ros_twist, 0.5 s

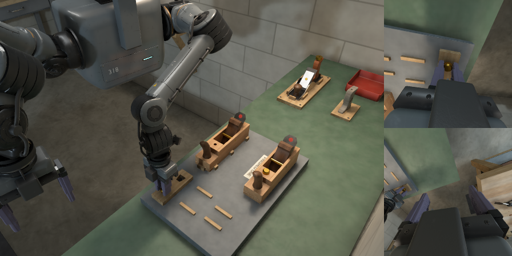R 502 -433 321, 0 0 -100, 0 -100 0, 94. L 429 -129 67, 0 0 -100, -99 -17 0, 21. Base. Camera 958 -414 803, -61 46 -64, 62 78 -3

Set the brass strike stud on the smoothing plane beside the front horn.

right_twist: {linear: {x: 0.000, y: 0.000, z: 0.000}, angular: {x: 0.00, y: 0.00, z: 0.00}}
right_gripper: {position: 0.094}
left_twist: {linear: {x: -0.016, y: 0.139, z: 0.145}, angular: {x: 0.00, y: -0.01, z: 0.00}}
left_gripper: {position: 0.000}
cmd_vel: {linear: {x: 0.000, y: 0.000}, angular: {z: 0.000}}
